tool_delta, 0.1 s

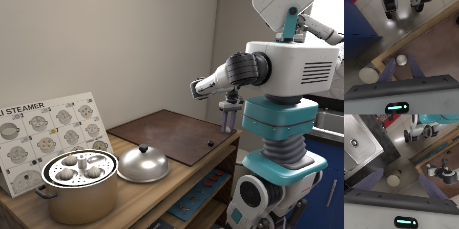R 610 162 1335, 0 100 0, -98 0 -20, 128. L 344 532 1298, 0 100 0, -87 0 -48, 46. Base. Camera 558, 2 33 94, 100 -5 0

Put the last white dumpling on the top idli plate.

R500500500 L500500500500500500496 B500500500
